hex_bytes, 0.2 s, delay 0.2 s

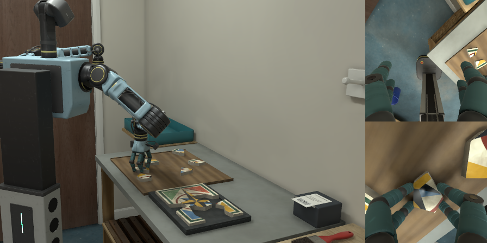R -181 609 1747, 0 100 0, -42 0 -91, 36, tips 19 -27 130, 19 25 130, -19 29 131, -19 -29 131. L -433 309 2074, 0 100 0, 94 0 -34, 112, tips 19 66 131, 19 -66 131, -19 -66 131, -19 66 131. Base. Camera 636, 0 22 98, 100 -2 0

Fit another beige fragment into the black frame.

85F8277527FF7FF8FAD20800800800800800800800800800800800800800800800800800800000800800800800800800800800800800800800800800800
